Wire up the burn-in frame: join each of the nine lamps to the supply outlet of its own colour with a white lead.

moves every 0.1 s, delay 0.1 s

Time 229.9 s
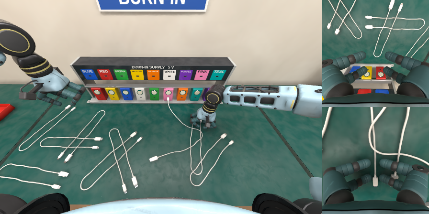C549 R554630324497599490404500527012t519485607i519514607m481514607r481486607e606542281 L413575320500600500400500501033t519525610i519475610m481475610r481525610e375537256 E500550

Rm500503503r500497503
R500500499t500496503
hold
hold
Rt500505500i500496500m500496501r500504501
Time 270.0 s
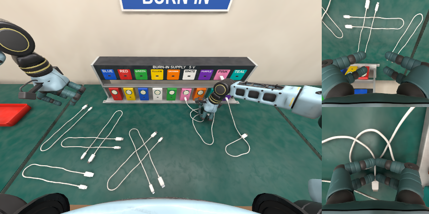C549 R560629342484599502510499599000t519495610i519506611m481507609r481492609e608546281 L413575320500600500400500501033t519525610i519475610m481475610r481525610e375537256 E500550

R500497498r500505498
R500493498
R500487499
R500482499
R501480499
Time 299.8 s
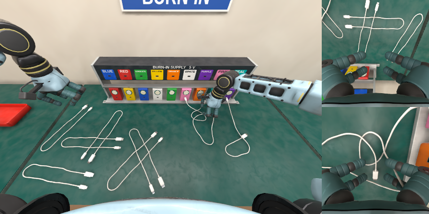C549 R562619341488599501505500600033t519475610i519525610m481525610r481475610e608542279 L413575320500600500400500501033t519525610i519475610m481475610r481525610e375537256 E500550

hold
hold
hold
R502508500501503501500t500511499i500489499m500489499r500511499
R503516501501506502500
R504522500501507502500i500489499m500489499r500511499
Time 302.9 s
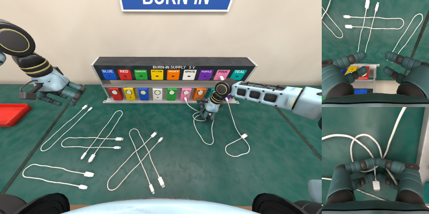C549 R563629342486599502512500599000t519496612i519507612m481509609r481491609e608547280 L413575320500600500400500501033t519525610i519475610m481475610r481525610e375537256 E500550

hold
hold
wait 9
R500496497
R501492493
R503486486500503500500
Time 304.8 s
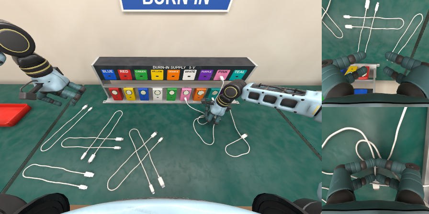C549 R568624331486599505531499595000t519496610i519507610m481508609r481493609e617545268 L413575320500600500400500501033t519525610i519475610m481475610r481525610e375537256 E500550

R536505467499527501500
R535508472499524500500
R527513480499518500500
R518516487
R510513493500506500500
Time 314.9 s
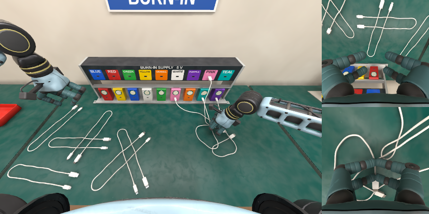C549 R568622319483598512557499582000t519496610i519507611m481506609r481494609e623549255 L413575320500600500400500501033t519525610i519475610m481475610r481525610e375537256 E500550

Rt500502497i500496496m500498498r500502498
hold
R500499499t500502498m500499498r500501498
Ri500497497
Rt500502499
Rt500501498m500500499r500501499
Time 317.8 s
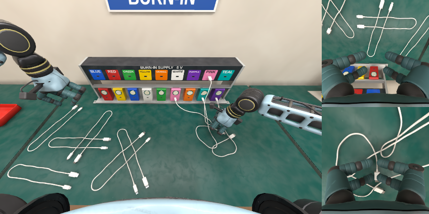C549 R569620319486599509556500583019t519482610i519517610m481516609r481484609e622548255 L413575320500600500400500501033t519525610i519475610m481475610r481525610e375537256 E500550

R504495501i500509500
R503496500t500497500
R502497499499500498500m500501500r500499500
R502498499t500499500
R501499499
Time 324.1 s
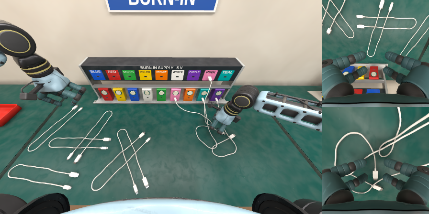C549 R569621320491599506556500583027t519478609i519522609m481522609r481477609e621548259 L413575320500600500400500501033t519525610i519475610m481475610r481525610e375537256 E500550

R501521498t500504500m500495500r500505500
R501518498t500502500i500497499m500497499r500503499
R501514499t500506496i500491494m500491494r500509494
R500511499500500500500t500502499i500497498m500497498r500503498
R500508499t500505498i500493497m500493497r500507497
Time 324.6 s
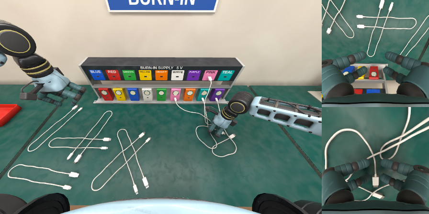C549 R569629319492599506556500583013t519485607i519514606m481515606r481485607e620549261 L413575320500600500400500501033t519525610i519475610m481475610r481525610e375537256 E500550

Rt500498502i500504503m500503503r500497503
Ri500504503
Rt500497502
hold
hold
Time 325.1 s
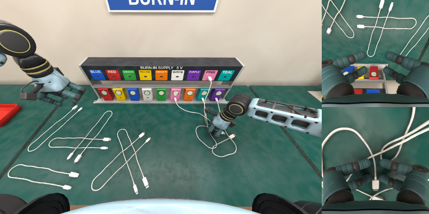C549 R569630319492599506556500583016t519484609i519517609m481516608r481484608e620550261 L413575320500600500400500501033t519525610i519475610m481475610r481525610e375537256 E500550

Rt500505500i500495500m500496501r500504501
R500499500i500495500
Rt500505500m500496501r500504501
Rt500505500i500495500m500495500r500504500
Rt500505500i500495500m500495500r500505500
Rt500505500m500495500r500505500
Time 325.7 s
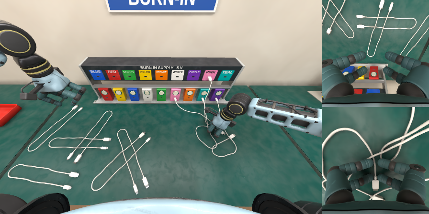C549 R569630320492599506556500583004t519491609i519511609m481510609r481489609e620549261 L413575320500600500400500501033t519525610i519475610m481475610r481525610e375537256 E500550

Rt500505500i500495500m500495500r500505500
Rt500505500i500495500m500495500r500505500
Rt500505500i500495500m500501500r500499500
Rt500505500i500494500
hold
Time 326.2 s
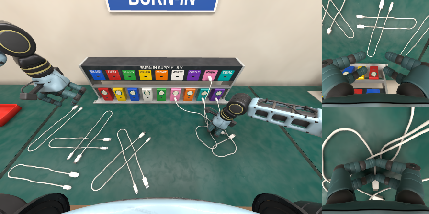C549 R569630320492599506556500583000t519496611i519507611m481507610r481492610e620549261 L413575320500600500400500501033t519525610i519475610m481475610r481525610e375537256 E500550

Rt500503498i500495498m500499500r500501500
Rt500505496i500493494m500494497r500506497
Rt500505495i500492493
Ri500493494
Rr500503498
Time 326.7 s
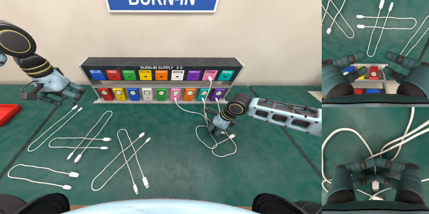C549 R569630320492599506556500583000t519496611i519507611m481506608r481494608e620549261 L413575320500600500400500501033t519525610i519475610m481475610r481525610e375537256 E500550

hold
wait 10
Rt500503497i500494495m500498498r500502498
Rt500499498i500499497m500501500r500499500
Rt500493499i500503498m500505501r500495501
Rt500492499i500505499m500507501r500494501
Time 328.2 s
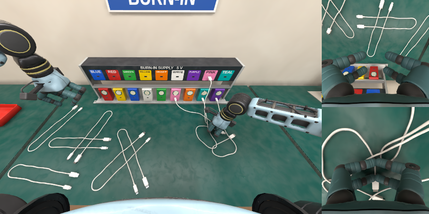C549 R569630320492600506556500583000t519495610i519508610m481506608r481494608e620549261 L413575320500600500400500501033t519525610i519475610m481475610r481525610e375537256 E500550

Rm500507501r500493501
R500499499i500503500m500504500r500496500
hold
hold
hold
Rr500501500
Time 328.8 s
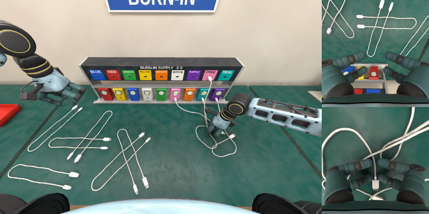C549 R569630320492599506556500583008t519488609i519512609m481512609r481488609e620549261 L413575320500600500400500501033t519525610i519475610m481475610r481525610e375537256 E500550

Rm500499500
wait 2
Rt500505500i500495500m500495500r500505500
hold
Rt500505500i500495500m500495500r500505500
Rt500505500i500495500m500495500r500505500
Rt500505500i500495500m500495500r500505500
Rt500505500i500494500m500501500r500499500
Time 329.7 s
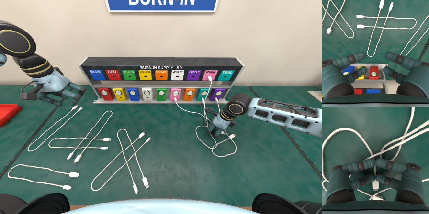C549 R569630320492599506556500583000t519494610i519507610m481507609r481493609e620549261 L413575320500600500400500501033t519525610i519475610m481475610r481525610e375537256 E500550

Rt500506499m500501499
Rt500504497i500494495m500494496r500506496
Rt500504496
Ri500493494
hold
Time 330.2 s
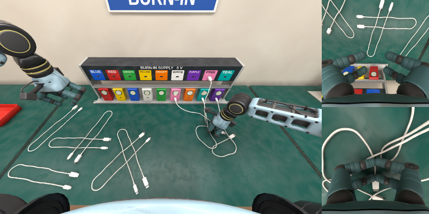C549 R569630320492599506556500583000t519495610i519506611m481506609r481494609e620549261 L413575320500600500400500501033t519525610i519475610m481475610r481525610e375537256 E500550

Rt500504496i500492494m500494496r500506496
Rt500505496
Rm500493496r500507496
Ri500491493m500492495r500508495
Rt500506495i500490492
Rm500491494r500509494
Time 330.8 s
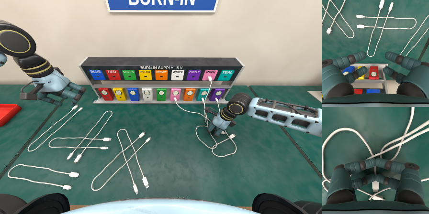C549 R569630320492600506556500583000t519496609i519506610m481506609r481495609e620549261 L413575320500600500400500501033t519525610i519475610m481475610r481525610e375537256 E500550

Rt500507495i500489492m500491493r500509493
Rt500507495i500489491m500490492r500510492
Ri500488491
Rt500507494i500488490m500489491r500511491
Rt500508494i500487490m500488491
R501498499i500487489m500488490r500512490
R501495499t500508493i500486488
R500489499t500509493m500487489r500513489e500495498
R500483499i500485487m500486488r500514488e501492497
R500479499t500509493e501493497
R500479499t500510492i500484486m500485487r500515487
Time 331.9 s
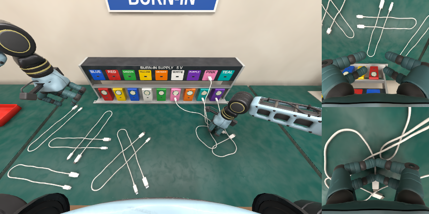C549 R569627319492599506556500583000t519496609i519506610m481505609r481495609e620548260 L413575320500600500400500501033t519525610i519475610m481475610r481525610e375537256 E500550

R500484499
Rt500510491i500484485m500484486r500516486
Ri500483484m500484485r500516485
Rt500511491
Rt500511491i500482483m500483484r500517484
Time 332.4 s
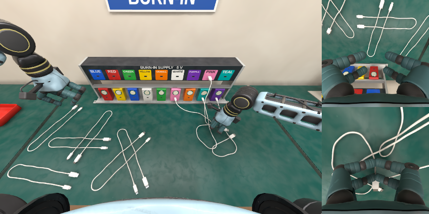C549 R569621319492599506556500583000t519496609i519506610m481505610r481495610e621547259 L413575320500600500400500501033t519525610i519475610m481475610r481525610e375537256 E500550

Rt500511490i500482482m500483483r500517483
Ri500481482m500482483r500518483
Rt500512490i500481481m500482482r500518482
Rt500512489m500481481r500518481
R500499499i500480480r500519481
R500491500500499500500t500513489i500480479m500481480r500519480
R501481500500496500500t500513488m500480479r500520479
R503471503500488501500i500479478
R506465506500478501500i500479477m500480478r500520478
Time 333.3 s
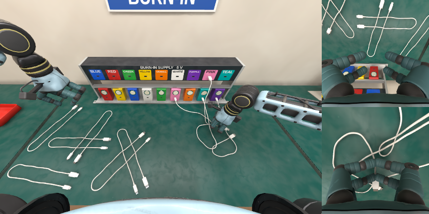C549 R569618320491599506554500584000t519496608i519505610m481505610r481495610e621546258 L413575320500600500400500501033t519525610i519475610m481475610r481525610e375537256 E500550

R509462511500467501500t500514487m500479477r500521477
R511462513500459501500i500478476
R512463515500454501500m500479476r500521476
R512465515500451502500t500514486i500478474m500478475r500522475e494488511
R512466516500450502500
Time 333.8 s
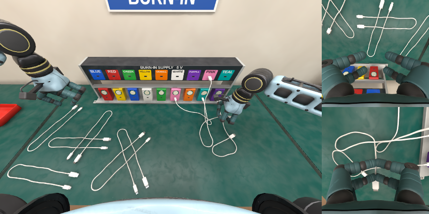C549 R573604324488599501510500599000t519496608i519505610m481505610r481495610e621543260 L413575320500600500400500501033t519525610i519475610m481475610r481525610e375537256 E500550

R512467516500450501500
R512467516500450501500
R512467516499449501500
R512467516499449501500
R512467515499449500500e485487521
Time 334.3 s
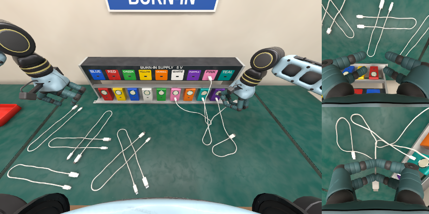C549 R578591330489599492446500584000t519497608i519505610m481505610r481495610e617539266 L413575320500600500400500501033t519525610i519475610m481475610r481525610e375537256 E500550

R512467516499449500500e483485521
R512468517499450500500e482485521
R512472522499450500500e479488524
R511479528499452500500e475490527
R509493533499461500500e472494530
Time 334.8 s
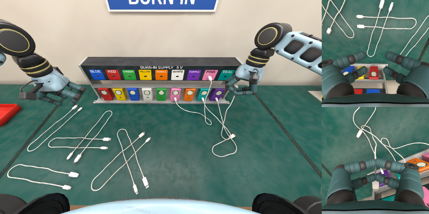C549 R583579338496599485405501532000t519497608i519505610m481505610r481495610e610534275 L413575320500600500400500501033t519525610i519475610m481475610r481525610e375537256 E500550

R506506535499473499500
R504514531500485499500
R502516523
R501512515
R501508508
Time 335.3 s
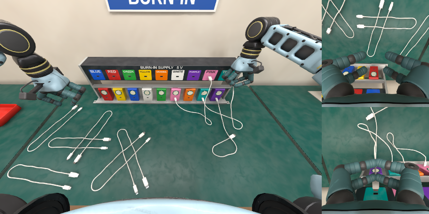C549 R585581349500599483400501502000t519497608i519505610m481505610r481495610e602534283 L413575320500600500400500501033t519525610i519475610m481475610r481525610e375537256 E500550

hold
R500502501
R500501500500500500500
hold
hold
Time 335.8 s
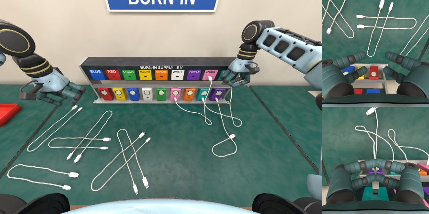C549 R586583351501599483400501501000t519497608i519505610m481505610r481495610e600535285 L413575320500600500400500501033t519525610i519475610m481475610r481525610e375537256 E500550

hold
hold
hold
hold
R501499502
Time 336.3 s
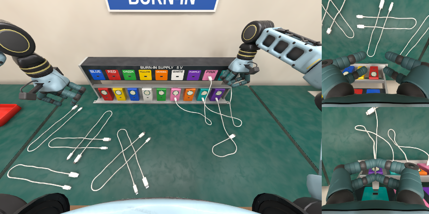C549 R586583351501599483400501501000t519497608i519505610m481505610r481495610e600535285 L413575320500600500400500501033t519525610i519475610m481475610r481525610e375537256 E500550

R501499504
R501499506
R500500506
R501501505
R500502504
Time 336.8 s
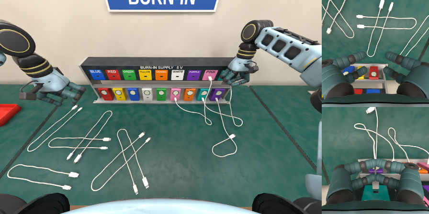C549 R586583353501599483400501501000t519497608i519505610m481505610r481495610e598535287 L413575320500600500400500501033t519525610i519475610m481475610r481525610e375537256 E500550

R500502504
R500501503
R501500504
R500500504
R500500506
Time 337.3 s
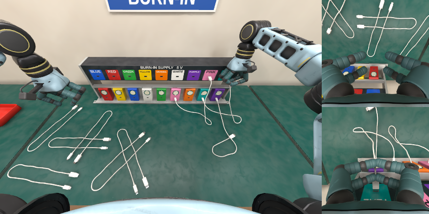C549 R586584355501599483400501501000t519497608i519505610m481505610r481495610e596536289 L413575320500600500400500501033t519525610i519475610m481475610r481525610e375537256 E500550

R500499507
R500499508
R500499508
hold
Rm500478474
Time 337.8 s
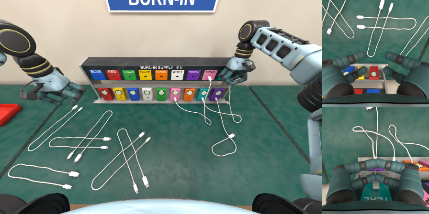C549 R586584358501599483400501501000t519497608i519505610m481505610r481495610e593536292 L413575321500600500400500501033t519525610i519475610m481475610r481525610e375537257 E500550

hold
hold
hold
hold
hold
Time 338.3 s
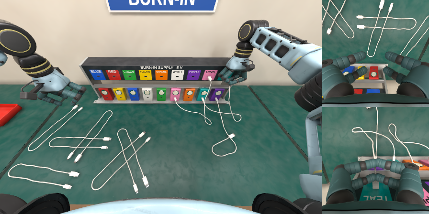C549 R586584358501599483400501501000t519497608i519505610m481505610r481495610e593536292 L413575321500600500400500501033t519525610i519475610m481475610r481525610e375537257 E500550

hold
hold
hold
hold
hold
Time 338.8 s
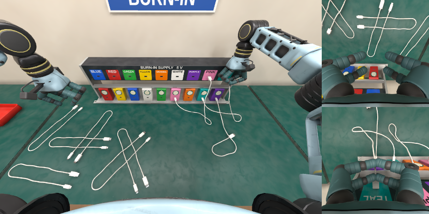C549 R586584358501599483400501501000t519497608i519505610m481505610r481495610e593536292 L413575321500600500400500501033t519525610i519475610m481475610r481525610e375537257 E500550

hold
hold
R500500502t500513488i500479476m500479476r500521476 L508505497499503500500
Rt500504494i500488486m500489486r500511486 L517511494499506500500
R500500501t500488500i500507497m500507497r500492497 L529519489499510500500
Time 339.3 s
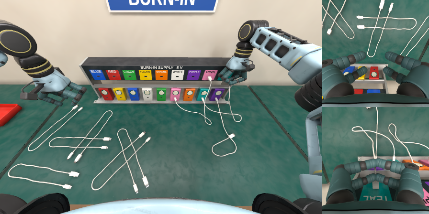C549 R586584358501599483400501501000t519496608i519505609m481505610r481495610e593536292 L415576320500600499400500504033t519525610i519475610m481475610r481525610e375537257 E500550

R500500500t500480502i500519500m500519500r500481500 L539524486499513500500
Ri500520502m500521501r500478501 L547530481499516500500
R501499497t500488502m500521502 L553533478499519500500
R501497491503500500500m500509500r500493500 L557535475499520500500e511492523
R501496484505500500500t500498500m500501500r500499500 L559536474498521499500e515489529
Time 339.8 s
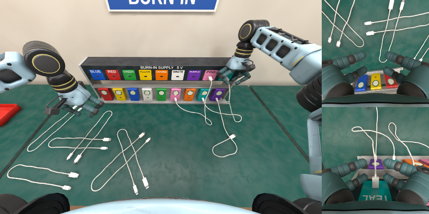C549 R586584357501599484400501501032t519475610i519524609m481525609r481475609e595536289 L432588313499600498403499524033t519525610i519475610m481475610r481525610e377536261 E500550

R500496475507500501500 L559536474498521499500
R500495465507500501500 L559537475498521499500
R501492454507500501500e543498456 L559537475499521500500
R502490445507500501500 L559537475499521500500
R502488439507500501500 L559538476499521499500e545497550
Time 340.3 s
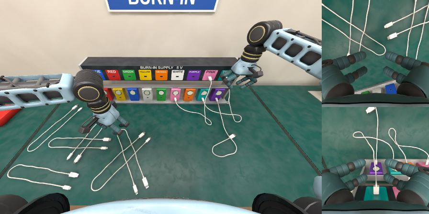C549 R586581344501600494400501501034t519475610i519525610m481525609r481475609e610535275 L455602303497600497414499550033t519525610i519475610m481475610r481525610e387532277 E500550

R503488436507500501500 L558538478499520499500e549499549
R504487439 L552536482499517499500
R504488444502500501500 L543533487499513499500
R503489454 L530527494499509499500
R502491464 L519521500
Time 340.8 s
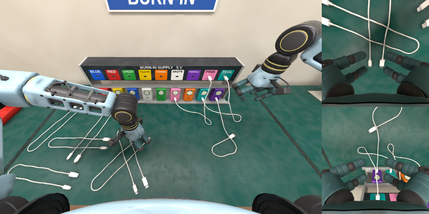C549 R587577322500600501400500501034t519475610i519525610m481525609r481475609e621539256 L473615297496600496426500568033t519525610i519475610m481475610r481525610e404533293 E500550

R501494477 L510514502
L505508502
L502504501
hold
hold
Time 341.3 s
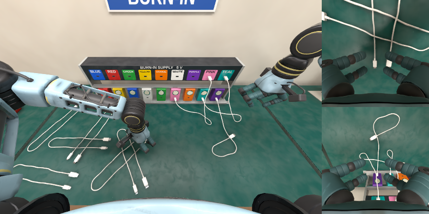C549 R587576317500600500400500501034t519475610i519525610m481525609r481475609e623541252 L476619298496600495428500569033t519525610i519475610m481475610r481525610e408535295 E500550

hold
hold
hold
L498500499
R498498499
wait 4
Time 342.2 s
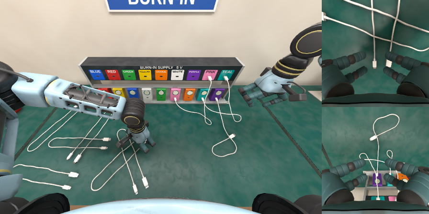C549 R587575317500600500400500501034t519475610i519525610m481525609r481475609e623541252 L476619298496600496428500569033t519525610i519475610m481475610r481525610e408535295 E500550

L499508498499499501500t500496499i500504499m500504499r500496499
L499517497498499502500
L499523497497499503500t500495500i500505500m500505500r500496500
L499523497497499503500t500495500i500505500m500505500r500495500
L499519498t500495500i500505500m500505500r500495500
L499515498t500498499i500503499m500503499r500497499
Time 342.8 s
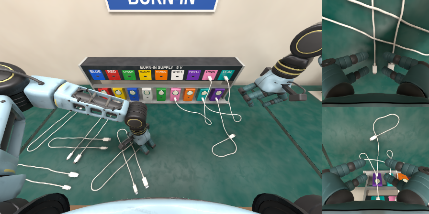C549 R587575317500600500400500501034t519475610i519525610m481525609r481475609e622541252 L476626297493599492427500568021t519519609i519481609m481481609r481519609e411539297 E500550

L500511499t500494496i500509494m500509494r500491494
L500508499t500498499i500504498m500504498r500496498
Lt500495498i500507496m500507496r500493496
Lt500502502i500497503m500497503r500503503
Lt500502502
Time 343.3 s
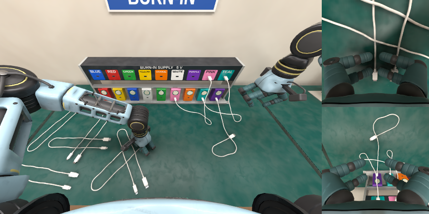C549 R587575317500600500400500501034t519475610i519525610m481525609r481475609e622541252 L476630297493599492427500568008t519513607i519489606m481489606r481512605e412541298 E500550

hold
hold
Lm500497502r500502502
Lt500495501i500505501m500503502r500497502
Lt500495500i500505500
Lt500495500i500505500m500504501r500496501
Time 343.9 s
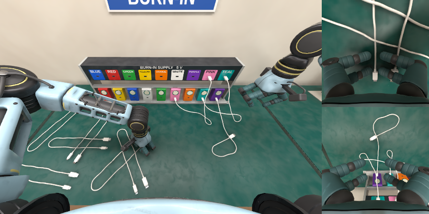C549 R587575317500600500400500501034t519475610i519525610m481525609r481475609e622541252 L476630297493599492427500568011t519513609i519486609m481486608r481514608e412541298 E500550

Lt500495500i500505500m500505501r500495501
L499501500t500495500i500505500m500505500r500495500
Lt500495500i500505500m500505500r500495500
Lt500496500i500504500m500505500r500495500
Lt500498499i500503498m500502499r500498499
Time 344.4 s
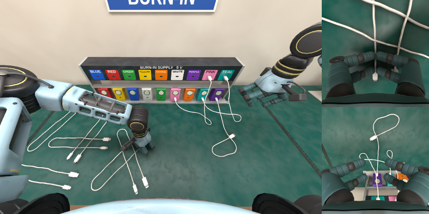C549 R587575317500600500400500501034t519475610i519525610m481525609r481475609e622541252 L476630297493599492427500568000t519506610i519493609m481492609r481508609e412541298 E500550

Lt500497497i500505496m500504497r500496497
L499501499t500497497m500504497r500496497
Li500505497
hold
hold
hold
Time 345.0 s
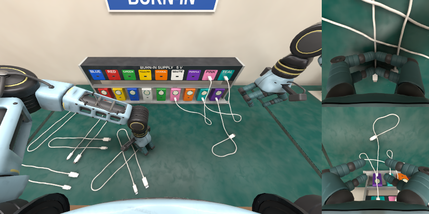C549 R587575317500600500400500501034t519475610i519525610m481525609r481475609e622541252 L476630297493599492427500568000t519505609i519494609m481494608r481506608e412541298 E500550

hold
L499497499
L499493499
L500486499e499491498
L500481499t500497498i500505497m500504498e498488497
L500479499t500496498i500506496r500496498
L499481499t500496497m500505497r500495497
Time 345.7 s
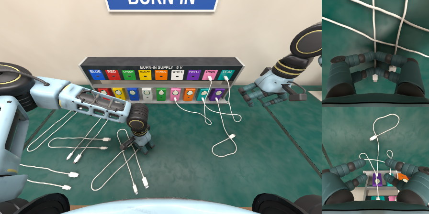C549 R587575317500600500400500501034t519475610i519525610m481525609r481475609e622541252 L476625297493599492427500568000t519505609i519494609m481494608r481506608e411538297 E500550

L499487500i500507495
Lt500495497m500506496r500494496
Lt500495496i500508494m500507495r500493495
Li500509494
L499499499t500494496i500509493m500508494r500492494
Li500510493
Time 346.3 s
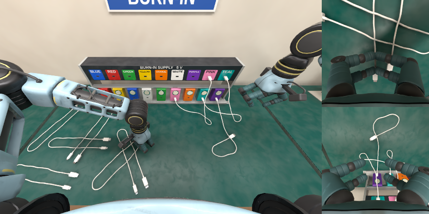C549 R587575317500600500400500501034t519475610i519525610m481525609r481475609e622541252 L476622297493599492427500568000t519505609i519494609m481494608r481506608e410536297 E500550

L499498499t500494495i500510492m500509493r500491493
L499490502500498500500t500493495i500511492
L500481507500496500500i500511491m500510492r500490492
L500476521500489500500t500493494m500511491
L501476535500482500500t500492494i500512490r500489491
L501481551500474500500i500513489m500512490r500488490e504496501
